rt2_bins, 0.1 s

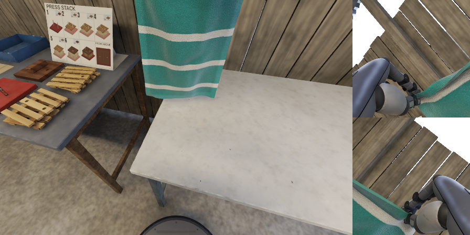R 576 -135 548, 74 0 -67, 67 9 74, 0, tips 11 37 125, 24 47 125, 7 54 128, -10 43 56, -22 42 51. L 574 84 549, 74 0 -68, -67 9 -73, 0, tips 15 -37 125, 22 -51 126, 9 -53 127, -13 -47 121, -28 -49 109. Base. Head 0 49. Camera 135 2 485, 66 0 -75, 0 -100 0

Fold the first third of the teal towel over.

0 128 128 128 128 128 128 255 128 128 128 128 128 128 128 128 128 128 128 128 128 128 128 128 128 128 128 128 128 255 128 128 128 128 128 128 128 128 128 128 128 128 128 128 128 112 128 118 128 128
